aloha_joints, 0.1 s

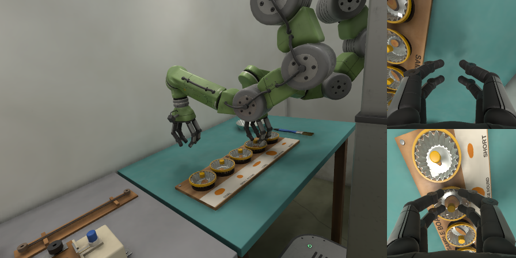R joints -46 -33 59 84 114 152 -6, 296 9 61, -1 -8 -100, -98 22 0, 25, tips 18 -21 146, 18 20 146, -18 21 146, -18 -21 146. L joints 9 -20 67 67 119 148 -52, 461 255 102, 0 0 -100, 95 30 0, 28, tips 19 22 147, 18 -22 146, -18 -22 146, -18 22 146. Torso joints 708. Base. Camera -206 751 413, 74 -60 -30, -66 -74 -15
[0.150, -0.356, 1.169, 1.161, 2.086, 2.589, -0.900, 0.22, 0.019, 0.022, 0.147, 0.018, -0.022, 0.146, -0.018, -0.022, 0.146, -0.018, 0.022, 0.146, -0.804, -0.571, 1.030, 1.473, 1.981, 2.655, -0.107, 0.20, 0.018, -0.021, 0.146, 0.018, 0.020, 0.146, -0.018, 0.021, 0.146, -0.018, -0.021, 0.146, 0.708, 0.000, 0.000, 0.000]

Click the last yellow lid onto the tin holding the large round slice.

[0.150, -0.356, 1.169, 1.161, 2.086, 2.589, -0.900, 0.22, 0.019, 0.022, 0.147, 0.018, -0.022, 0.146, -0.018, -0.023, 0.147, -0.018, 0.023, 0.147, -0.805, -0.572, 1.029, 1.473, 1.981, 2.655, -0.106, 0.22, 0.018, -0.022, 0.147, 0.018, 0.022, 0.147, -0.018, 0.022, 0.147, -0.018, -0.022, 0.147, 0.708, 0.000, 0.000, 0.000]
